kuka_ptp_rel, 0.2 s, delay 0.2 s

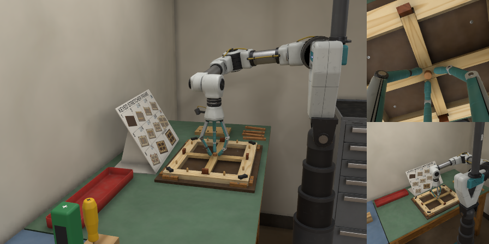R joints 84 22 -98 100 -97 81 38, 417 35 47, -2 1 -100, -74 -67 1, 29, tips 0 -20 199, 19 11 199, -18 10 199. Torso joints 417. Base. Camera 163 1333 556, 28 -92 -27, -96 -28 -2

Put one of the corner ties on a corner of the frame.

PTP_REL {A1 0.83, A2 6.22, A3 -0.05, A4 5.60, A5 0.09, A6 0.27, A7 -4.22}
GRIP(43.7)
